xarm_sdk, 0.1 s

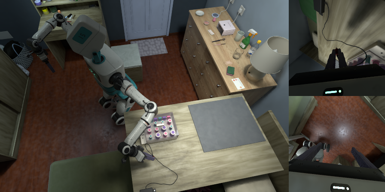R 381 -355 252, 0 0 -100, 0 -100 0, 128. L 193 759 149, -46 48 -74, -3 -85 -53, 11. Base. Camera 368 903 1375, -32 -39 -86, -77 64 -1
right.set_servo_cartesian([381.4, -354.9, 251.7, 180.0, 0.0, -0.1])
right.set_gripper_position(850)
left.set_servo_cartesian([192.8, 758.5, 149.1, -144.4, 23.9, 14.1])
left.set_gripper_position(74)
base.move(0.0, 0.0, 0.0)

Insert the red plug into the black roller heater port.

right.set_servo_cartesian([381.5, -354.9, 251.4, 180.0, 0.0, -0.1])
left.set_servo_cartesian([189.3, 745.1, 154.2, -148.8, 28.5, 5.6])
left.set_gripper_position(0)
